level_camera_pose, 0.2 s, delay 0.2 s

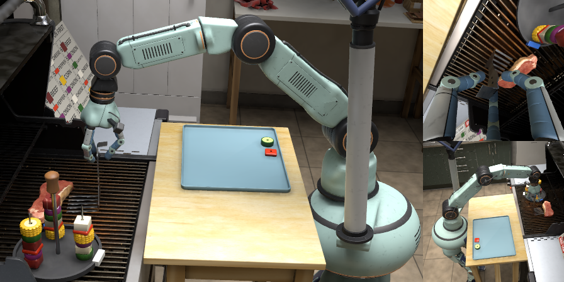R -246 759 1321, -10 99 -2, -99 -10 -12, 35, tips 0 -26 146, 22 13 146, -22 13 147. Base. Camera 1832, 3 47 88, 100 -6 0
R439690580490599498401490488035t500500500i500500500m500500500 B500500500

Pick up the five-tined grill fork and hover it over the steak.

R439690580490599498401490488022t500506500i494497500m506496500
